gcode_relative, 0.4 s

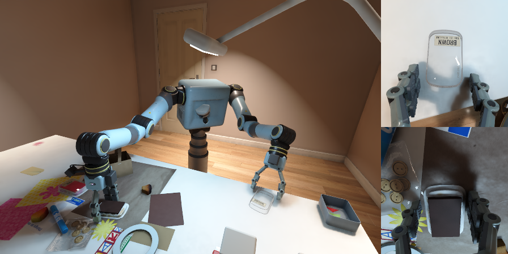R 600 -608 8, 0 -1 -100, -90 45 0, 71. L 738 -67 18, 29 -50 -81, -87 -50 0, 75. Camera 1111 -517 448, -88 35 -33, 37 93 1

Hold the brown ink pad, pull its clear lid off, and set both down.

T1 G91 G1 X3.0 Y11.9 Z23.5 A0.9 B-0.9 C-2.6 S70.8
T2 G91 G1 X-9.1 Y18.0 Z26.9 A0.0 B0.0 C0.0 S75.7
